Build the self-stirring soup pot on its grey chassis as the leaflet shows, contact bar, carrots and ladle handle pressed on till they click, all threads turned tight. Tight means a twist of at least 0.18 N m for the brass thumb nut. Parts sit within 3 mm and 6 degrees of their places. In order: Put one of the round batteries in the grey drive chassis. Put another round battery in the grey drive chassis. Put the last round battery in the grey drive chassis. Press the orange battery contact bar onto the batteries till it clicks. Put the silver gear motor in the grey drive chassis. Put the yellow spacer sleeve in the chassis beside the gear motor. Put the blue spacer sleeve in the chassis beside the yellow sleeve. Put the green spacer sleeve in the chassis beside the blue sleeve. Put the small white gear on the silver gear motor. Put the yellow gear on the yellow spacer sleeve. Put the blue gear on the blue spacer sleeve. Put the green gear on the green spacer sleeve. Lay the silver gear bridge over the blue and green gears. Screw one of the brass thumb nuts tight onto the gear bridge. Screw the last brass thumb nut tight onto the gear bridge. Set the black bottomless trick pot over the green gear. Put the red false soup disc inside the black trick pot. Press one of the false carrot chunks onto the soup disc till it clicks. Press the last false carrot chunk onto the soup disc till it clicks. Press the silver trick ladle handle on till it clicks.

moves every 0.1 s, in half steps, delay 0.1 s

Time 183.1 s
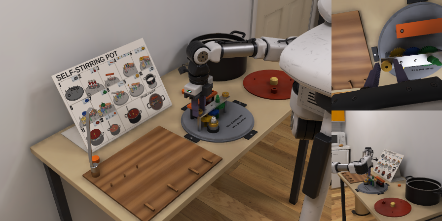C534 R519685527500600500552500586033e605641552

R500500500500452500500
hold
hold
R500500500500500500481
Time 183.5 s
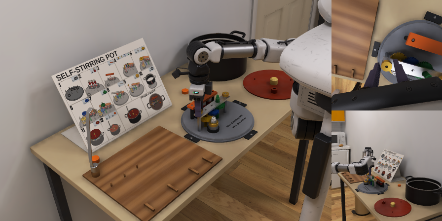C534 R520685527500600500522500598033e605643552

hold
hold
hold
hold
hold
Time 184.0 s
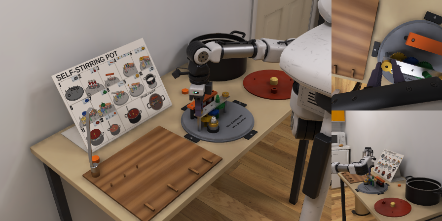C534 R520685527500600500522500598023e605643552

R499500501500526500500
R499500501500570500500e506480497
R499500501500604500500
R499500501500616500500e508466494
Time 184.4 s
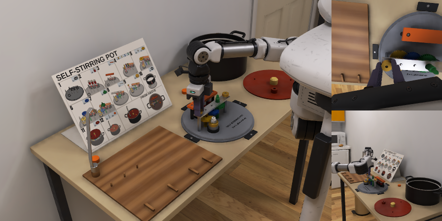C534 R520685527500600500551500586023e605641552

R499500501500618500500
R499500501500620500500e507464493
R499500501500620500500
R499500501500618500500e507460490
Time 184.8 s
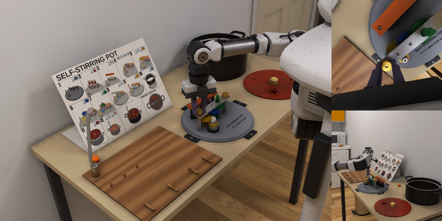C534 R519685527500600500598500520023e607635550

R499500501500618500500
R499500501500618500500e506460489
R499500501499618501500e506458486
R499500501500618500500e506472492
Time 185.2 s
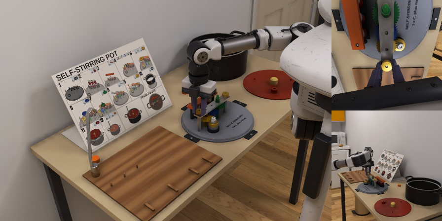C534 R519685527500600500581500441023e608628548

R499500501500618500500e501494499
R499500501500618500500
R500500500500618500500e501504501
R500500500500618500500
